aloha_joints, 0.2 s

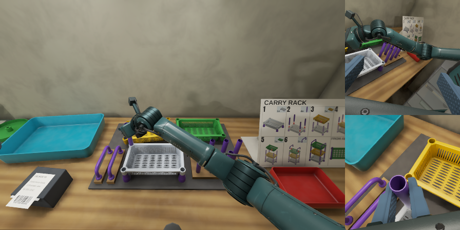R joints 55 -7 -58 69 -146 56 11, 574 188 944, 50 58 -65, 76 -65 0, 19. L joints -13 40 72 142 -48 89 -6, 234 272 1182, 50 -83 -25, -81 -55 22, 110. Torso joints 409. Base. Head 0 36. Camera 114 -1 1352, 81 0 -59, 0 -100 0
[-0.229, 0.697, 1.251, 2.474, -0.833, 1.554, -0.099, 1.00, 0.955, -0.121, -1.005, 1.197, -2.553, 0.972, 0.189, 0.17, 0.409, 0.000, 0.000, 0.000, 0.000, 0.631]

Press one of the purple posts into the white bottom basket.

[-0.228, 0.703, 1.246, 2.469, -0.836, 1.551, -0.099, 1.00, 0.953, -0.127, -1.011, 1.172, -2.544, 0.974, 0.183, 0.09, 0.408, 0.000, 0.000, 0.000, 0.001, 0.631]
